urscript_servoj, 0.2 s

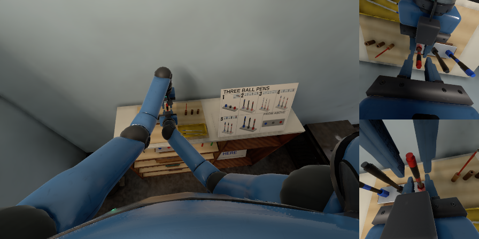R joints -31 10 75 -46 -39 56, 629 -4 86, 87 -1 -50, -1 -100 0, 30. L joints -22 43 54 0 -97 21, 632 -4 150, -1 0 -100, 0 100 0, 32. Torso joints 808. Base. Camera 99 -8 859, 52 -7 -85, -13 -99 0
servoj([-0.5390, 0.1789, 1.3076, -0.8036, -0.6783, 0.9780]) # right
rq_move(173) # right
servoj([-0.3772, 0.7535, 0.9384, 0.0052, -1.6964, 0.3748]) # left
rq_move(168) # left
set_torso([0.808])
set_base([0.000, 0.000, 0.0000])

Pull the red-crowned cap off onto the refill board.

servoj([-0.5303, 0.1962, 1.2801, -0.8053, -0.6653, 0.9793]) # right
servoj([-0.3783, 0.7486, 0.9240, 0.0052, -1.6738, 0.3753]) # left
